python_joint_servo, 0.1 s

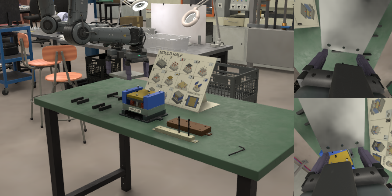R joints -16 4 -2 105 -37 -89 -50, 318 -217 174, 0 -5 -100, 100 -1 0, 94. L joints 2 1 -45 87 -4 -91 -41, 319 -20 168, -1 5 -100, -100 0 1, 93. Torso joints 766. Base. Camera -754 -1762 622, 56 77 -29, 80 -59 -2
right.servo_j([-0.276, 0.076, -0.037, 1.825, -0.641, -1.549, -0.869])
right.gripper.move(0.094)
left.servo_j([0.027, 0.009, -0.790, 1.523, -0.062, -1.580, -0.724])
left.gripper.move(0.093)
torso.move(0.766)
base.move(0.000, 0.000, 0.000)

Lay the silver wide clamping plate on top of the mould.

right.servo_j([-0.280, 0.028, -0.018, 1.826, -0.656, -1.540, -0.892])
left.servo_j([0.019, -0.015, -0.790, 1.531, -0.063, -1.550, -0.721])
left.gripper.move(0.094)
base.move(-0.015, -0.050, 0.039)
